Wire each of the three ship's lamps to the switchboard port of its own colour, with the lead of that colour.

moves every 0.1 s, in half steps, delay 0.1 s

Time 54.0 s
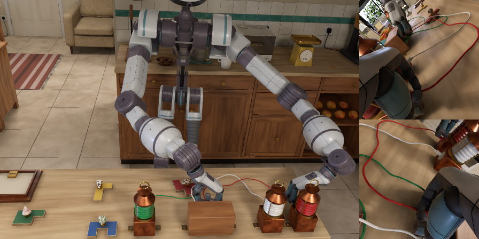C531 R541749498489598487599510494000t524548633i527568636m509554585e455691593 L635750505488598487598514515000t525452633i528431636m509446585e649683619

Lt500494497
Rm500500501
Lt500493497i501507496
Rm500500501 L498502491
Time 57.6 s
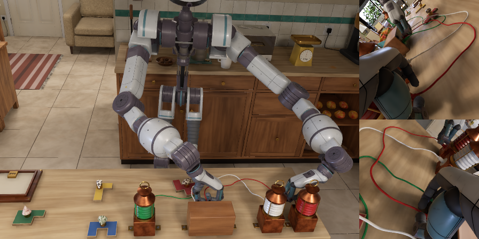C531 R542748501494598484600507500000t524543633i527573635m509555593e452692595 L634750507490598483598513514012t524465633i526419635m508445593e653684624

L499500498
hold
R501492502t500497500i500503500 L501492502t500503500i500497500
R501476504t500493500i499506500 L504476505t500507500i499493500
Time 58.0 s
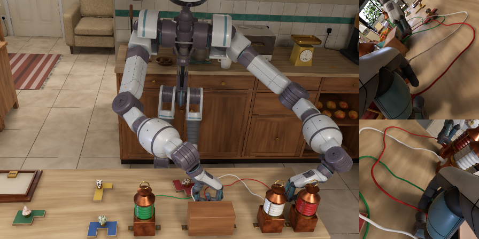C531 R542748501494598484600506500000t524544633i527573635m509555593e452692595 L634750507490598483598513514012t524464633i526419635m508446593e653684624

R503458510t500490501i499509500 L505456514t500510501i499491500
R503440520497502500500t500489502i498510500 L505436524496498498500t499511503i498490503e546474541
R504430532493506500500t500489501i499511500 L505428536491492494500t496511509i497490508e565466566
R499434546484514502500t500489500i499511500 L501434552486484491500t497507507i498493508
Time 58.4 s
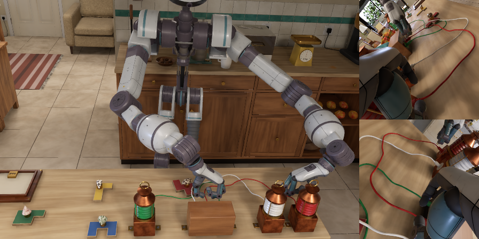C531 R543740503494598483600506500014t524534634i526582636m509555593e448691594 L635741510491598482598512515026t524474635i525410636m508446593e658681629

R499442558478518501500t499489505i498511506 L497446562480478487500i499496505
R498458567476520501500t497492507i497509509 L492460566478476487500t500501502
R498462564473522501500 L491462562476476485500t500501502
R497466562473522501500 L492464559476478485500t501501501
